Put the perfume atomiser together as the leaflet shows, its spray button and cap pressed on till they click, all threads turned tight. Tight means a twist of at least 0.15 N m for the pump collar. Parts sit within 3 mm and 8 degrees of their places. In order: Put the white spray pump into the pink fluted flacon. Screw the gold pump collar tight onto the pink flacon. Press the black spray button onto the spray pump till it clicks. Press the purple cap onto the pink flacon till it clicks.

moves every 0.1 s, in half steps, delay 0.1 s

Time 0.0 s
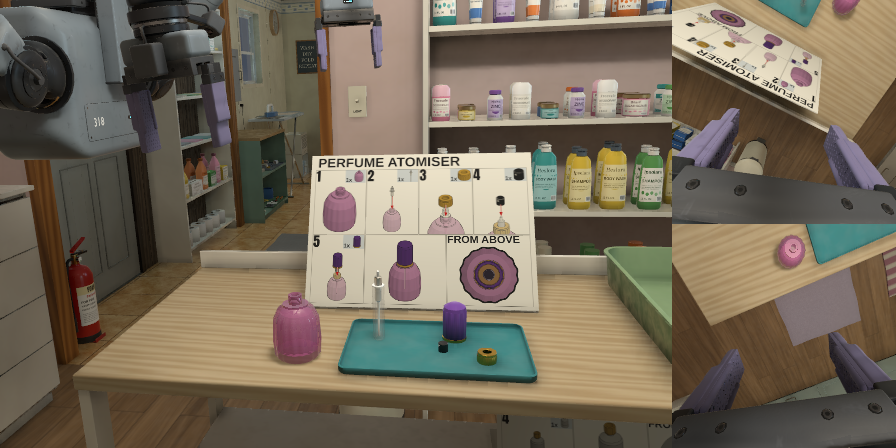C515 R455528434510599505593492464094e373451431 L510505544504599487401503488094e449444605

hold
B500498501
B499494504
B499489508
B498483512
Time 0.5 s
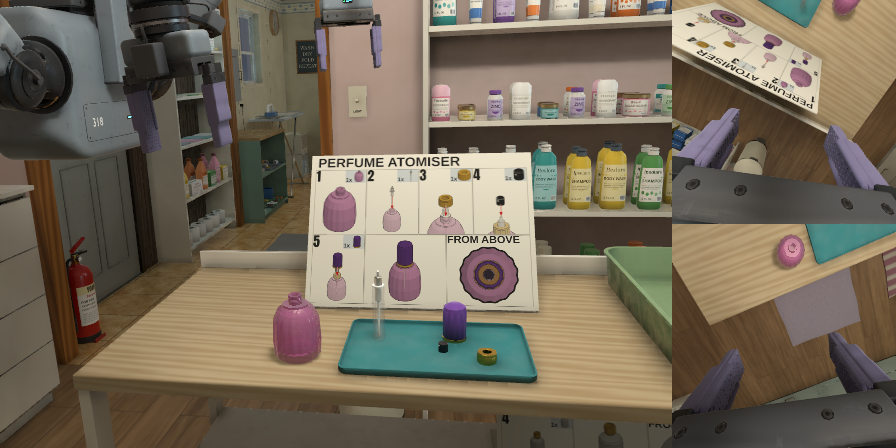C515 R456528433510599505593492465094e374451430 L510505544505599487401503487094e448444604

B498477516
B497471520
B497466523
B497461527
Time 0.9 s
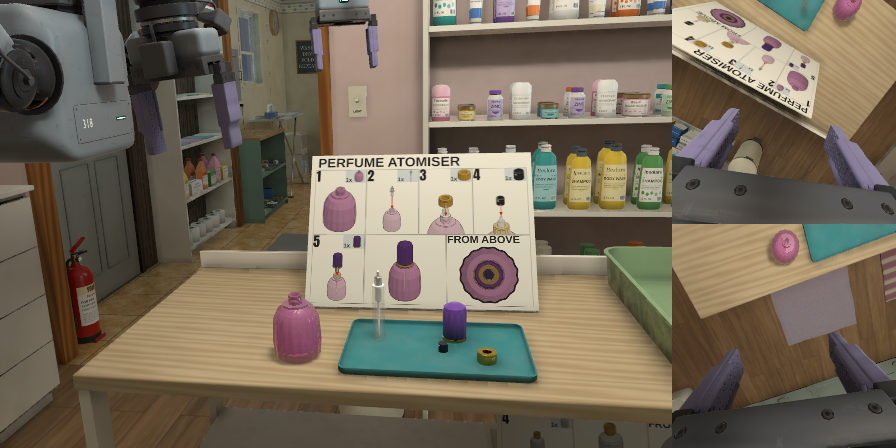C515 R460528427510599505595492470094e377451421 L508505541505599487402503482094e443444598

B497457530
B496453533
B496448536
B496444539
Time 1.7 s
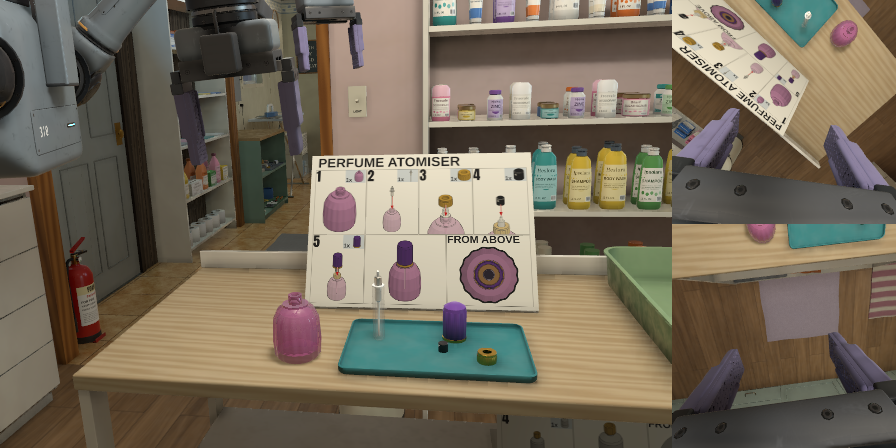C515 R480528405508599507599492492094e400451381 L501505526508599489408503460094e426444569

B496431547
B495430549
B495429550
B496428550
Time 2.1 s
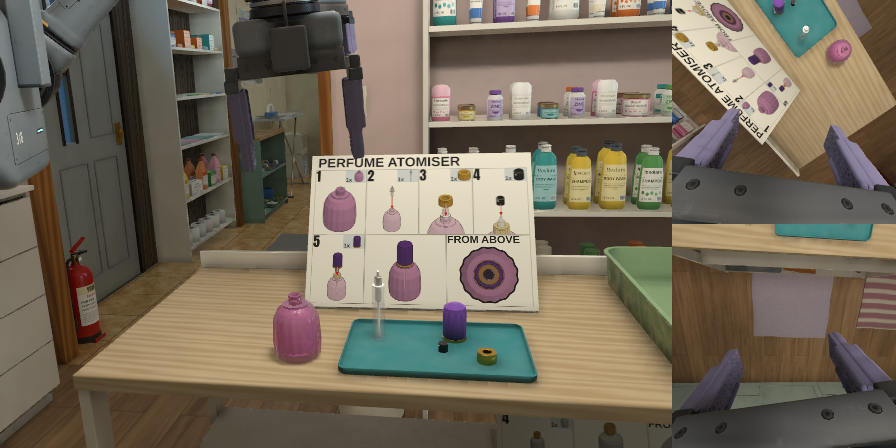C515 R496528393507599508599492507094e420451358 L498505516510599490416503447094e417444547

B496428550
B495429549
B495430548
B496431548
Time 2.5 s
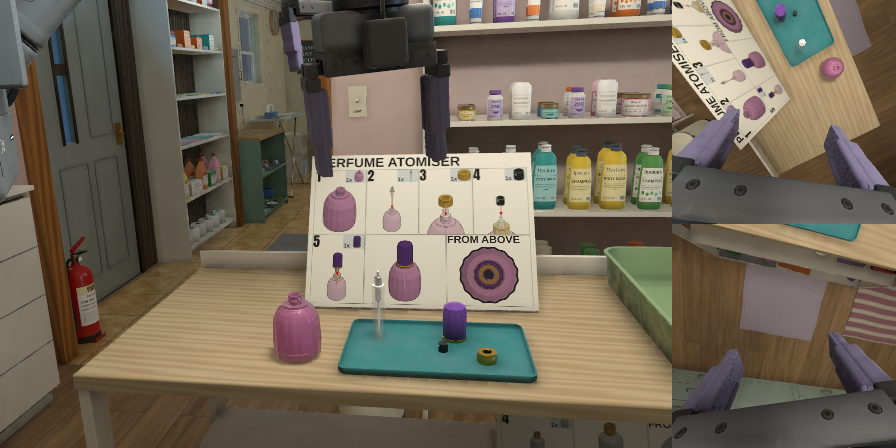C515 R514528383505599509597492522094e444451336 L497505505511599491425503434094e412444523

B496433547
B495436545
B495438543
B496441541
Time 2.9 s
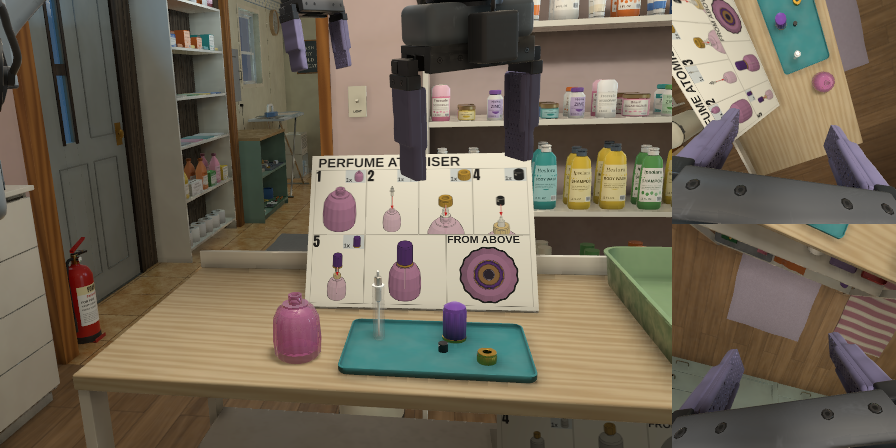C515 R532528376504599510593492536094e470451320 L497505494512599493435503424094e411444500

B496445538
B496449536
B496453533
B497458530
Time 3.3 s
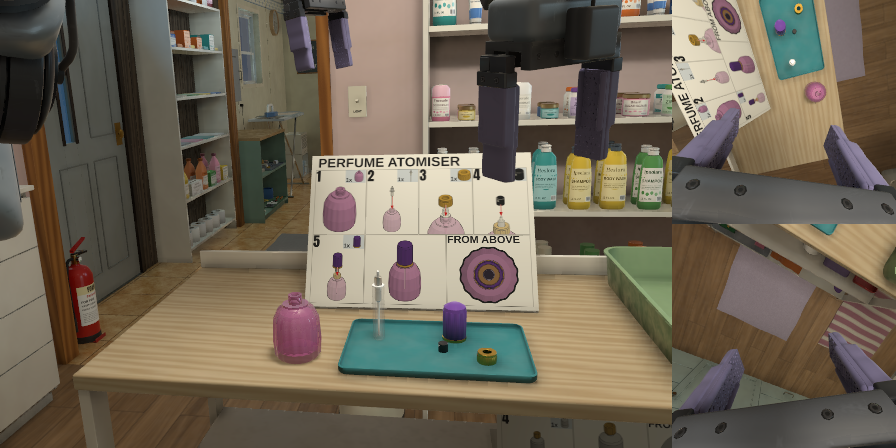C515 R547528373503599511588492547094e493451310 L499505486513599495444503417094e413444481

B497463526
B497467522
B497472519
B498478516
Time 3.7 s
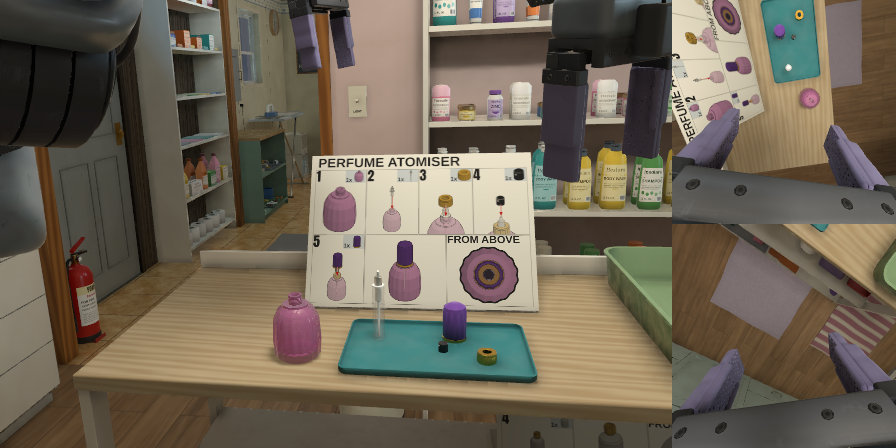C515 R557528371502599511584492553094e509451304 L501505481513599496451503413094e415444468

B499484512
B499490507
B499495503
hold
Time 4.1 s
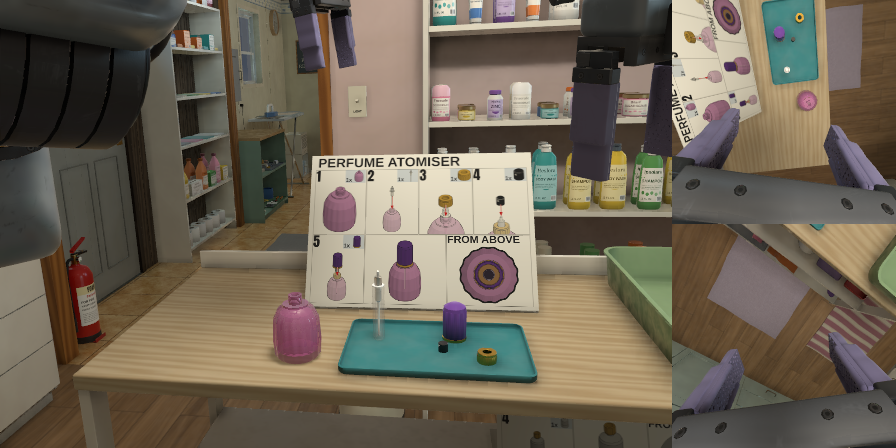C515 R561528371502599511582492556094e517451302 L501505479513599496454503411094e417444463

hold
R491494493510500497460e486510463 L494518498498498496500
R482488484521500496460e473524428 L489536494496496489500
R476488481527500495460e474544416 L488536493496498489500
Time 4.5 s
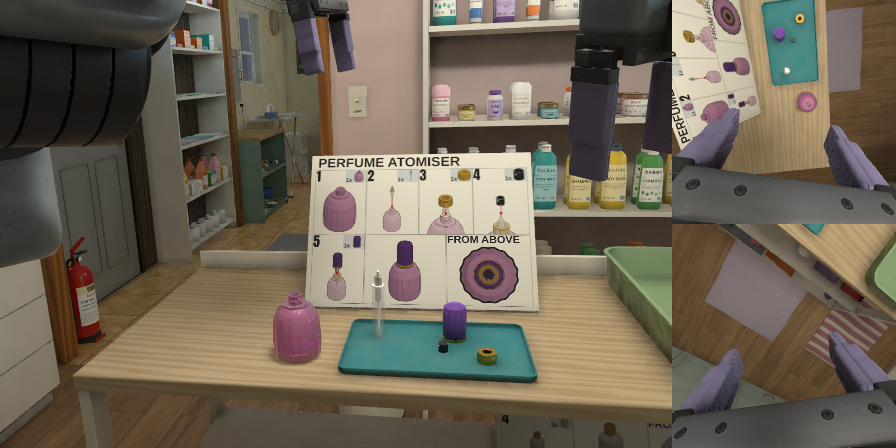C515 R560527370503599516582488556094e516452299 L500508479516599496455503411094e415444465

R478486483525500494460e479562417 L492524494497498490500
R480486484524500496460e482570425 L494524495497498490500
R478486486524498496500e476564433 L492522497496498492500
R478486486525498494500e463552438 L491522495496498492500
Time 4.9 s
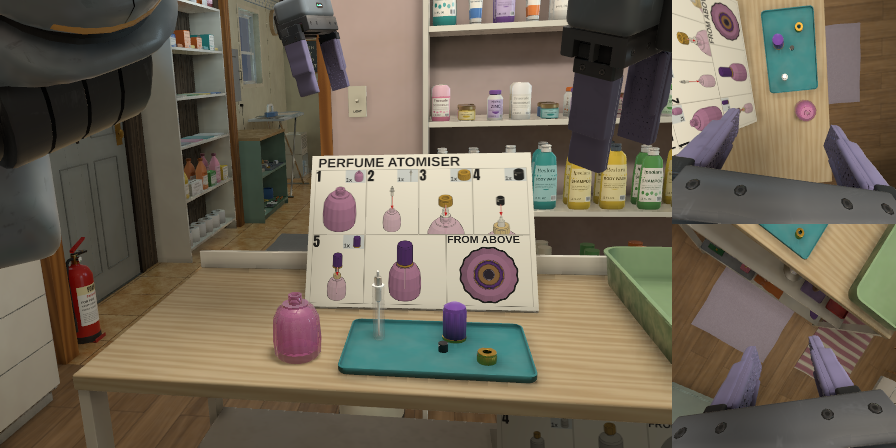C515 R555524366507593535582474552053e511464280 L498514477524597494457505410094e406448476

R477484484525500494500e446538440 L491528495496498492500
R474482482527500495500e429526442 L489532494497498490500
R473482479531498496500e412518444 L488536493496496489500
R473482479531500496500e404514450 L488536493494496488500
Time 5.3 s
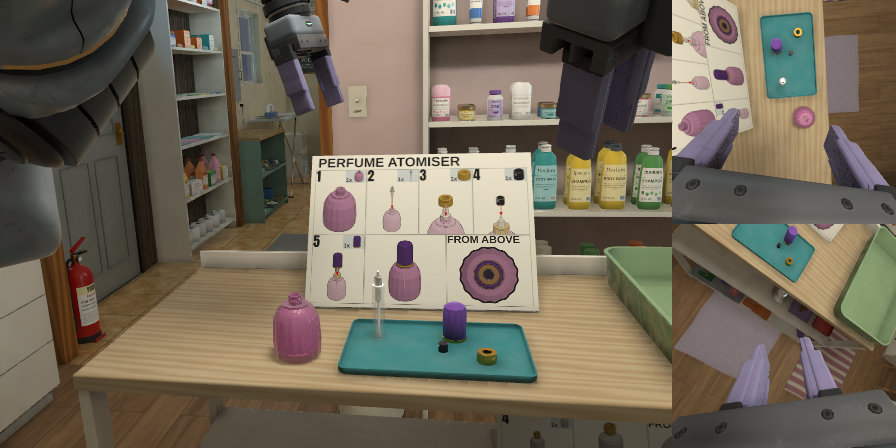C515 R550520363510584554580461546036e499473267 L496521476530595492459506409094e400452484

R472482481531500496500e402512459 L488536496496498489500
R469498504536500513500e441532469 L483550492495496483500
R465520538545498540500e495554481 L476572489491494475500
R467540565546496559500e539558495 L470586487489492471500
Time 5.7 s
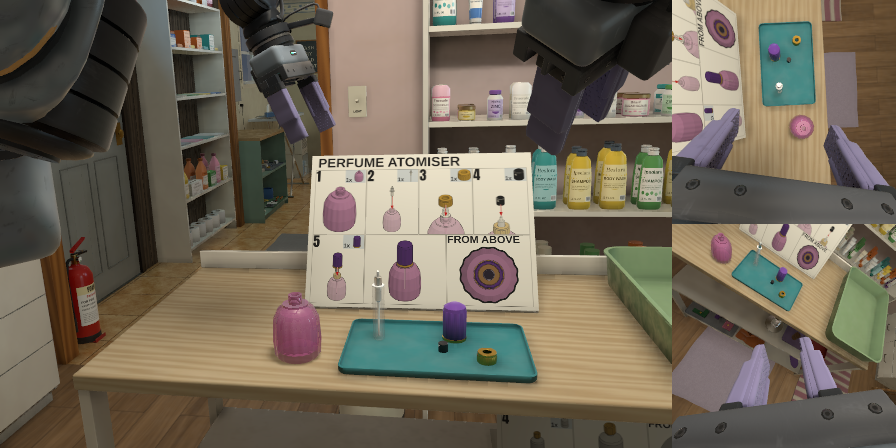C515 R543519362505567574583455534036e481478258 L493531474542590489462506408094e391459492

R472550577538494568500 L470588484491492470500
R474554581530490572500 L470586484491492470500
R476554583524486573500 L470586487488492470500
R477554581520482574500 L467586487488492470500
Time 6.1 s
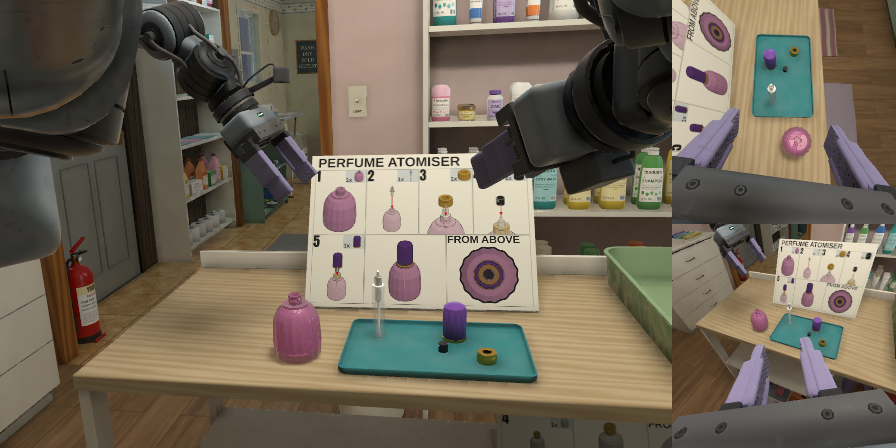C515 R536530379472538588594495532036e495491260 L486551471562577486470507405094e376477503

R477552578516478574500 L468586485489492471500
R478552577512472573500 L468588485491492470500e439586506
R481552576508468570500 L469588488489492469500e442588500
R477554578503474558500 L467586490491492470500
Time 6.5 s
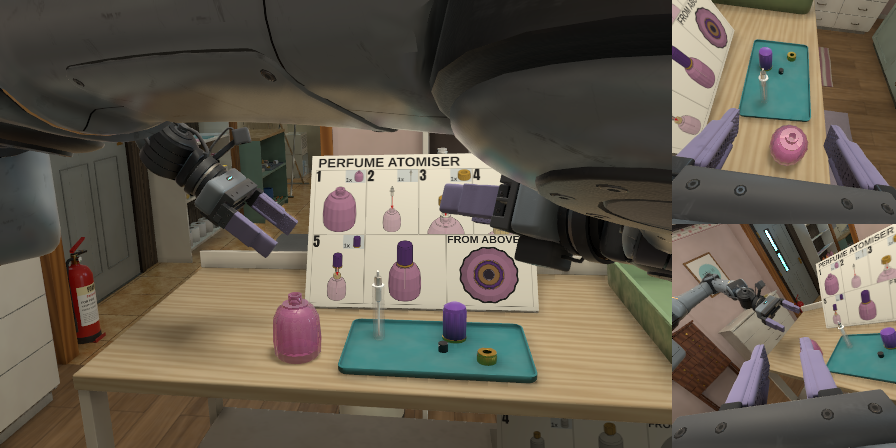C515 R532541397443503582576541551036e519503276 L479570468579560485478505403094e362497506

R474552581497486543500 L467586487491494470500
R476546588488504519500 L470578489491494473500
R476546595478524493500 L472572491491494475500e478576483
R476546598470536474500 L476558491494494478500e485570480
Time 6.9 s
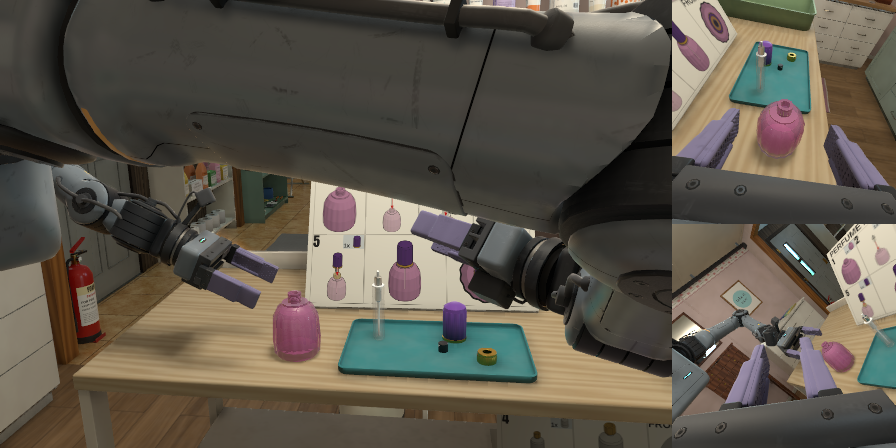C515 R526553416439493579560561552036e534515296 L472588465590542486484502401094e353516504

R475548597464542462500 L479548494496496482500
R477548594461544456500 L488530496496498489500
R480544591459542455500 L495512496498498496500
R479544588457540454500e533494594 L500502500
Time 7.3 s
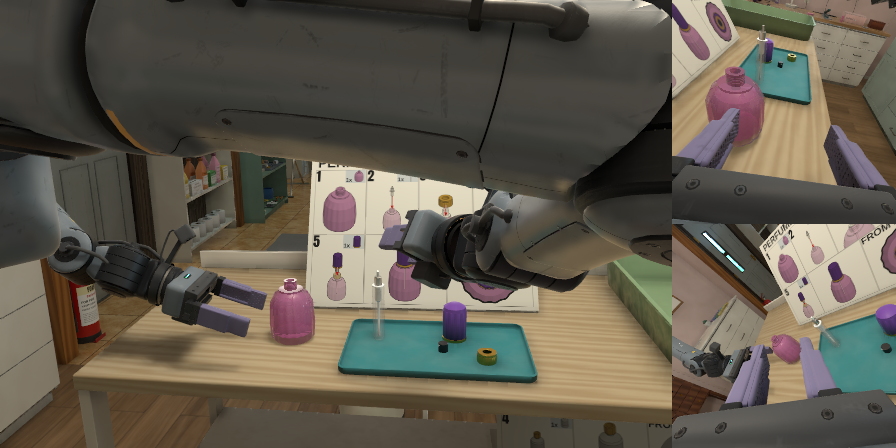C515 R520563438468529590586550514036e537514303 L469596464594531488487500401094e351528501

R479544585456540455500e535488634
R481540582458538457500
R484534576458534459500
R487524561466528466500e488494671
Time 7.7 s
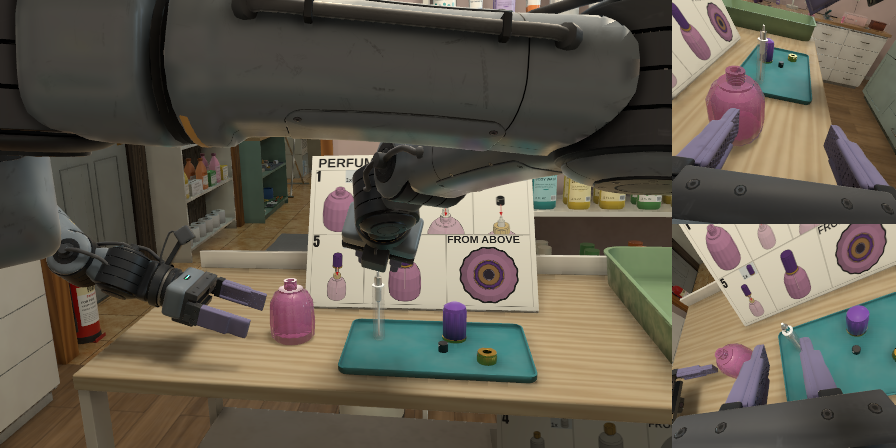C515 R515574457507560579595520477036e544512330 L469597464594531488488500401094e351528501

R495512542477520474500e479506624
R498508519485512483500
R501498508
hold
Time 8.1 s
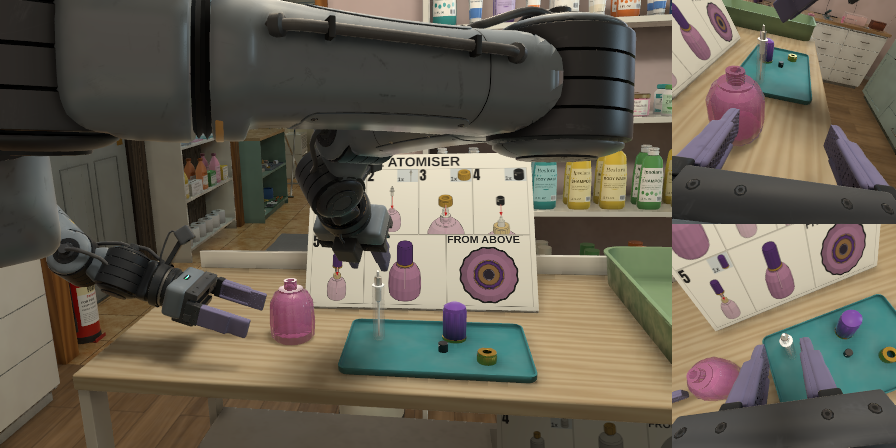C515 R513577465526569567593501463036e541512358 L469596464594531488487500401094e351528501

hold
R501500498
L501500508
L501502521
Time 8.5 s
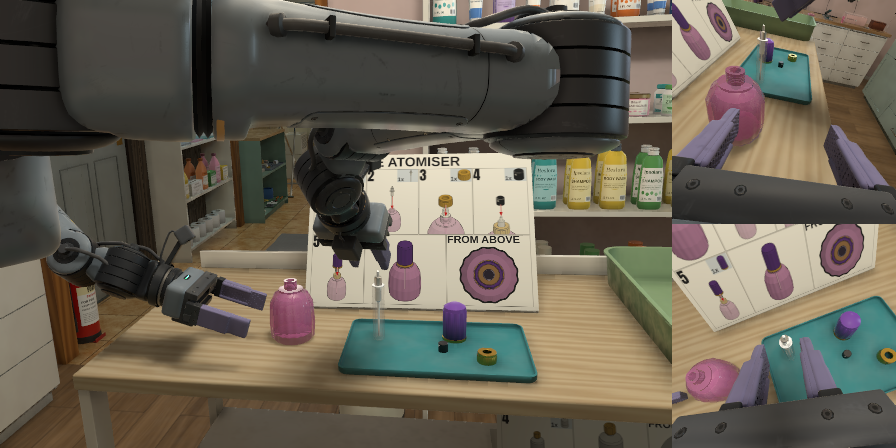C515 R513576465527569567593500463036e541512359 L469596464594531488487500401094e351528501

L503504541
L503506561
L503506564
L502506550
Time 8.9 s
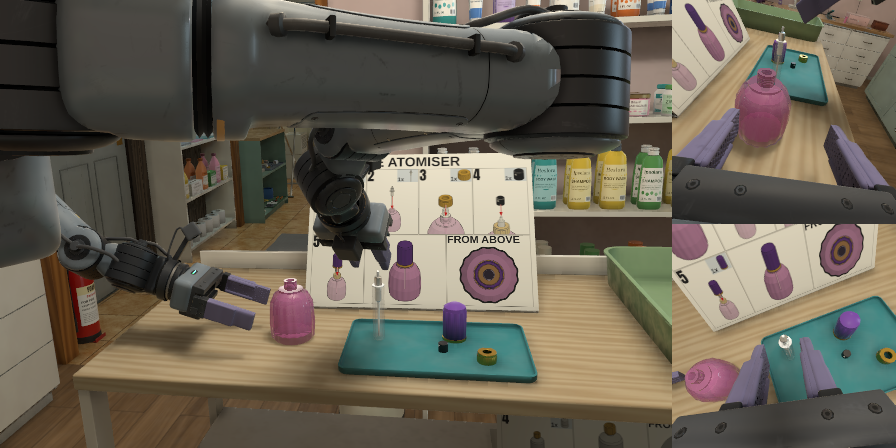C515 R513576465527569567593500463036e541512359 L469598475594531488487500401094e350526501

L502504527
L500500510
L500500503
hold
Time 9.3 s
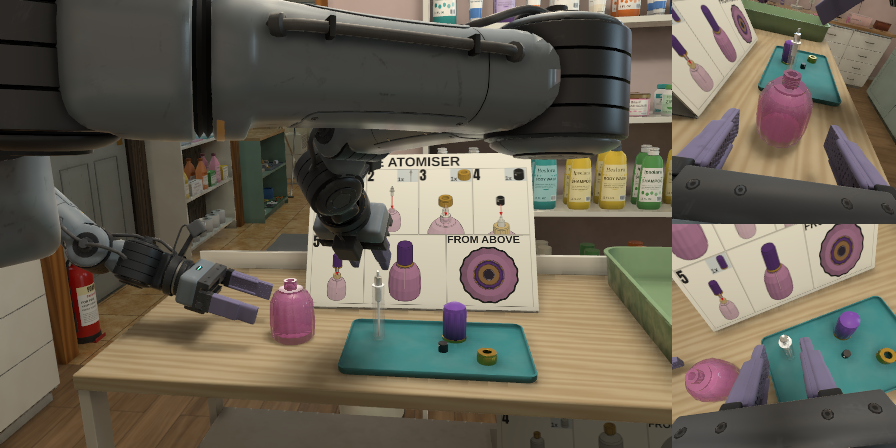C515 R513576465527569567593500463036e541512359 L470598480594531488487500401094e350525501

hold
R504510508 L508504499
R507520521 L520510498
R511530531 L535516494
R513538538 L543520493
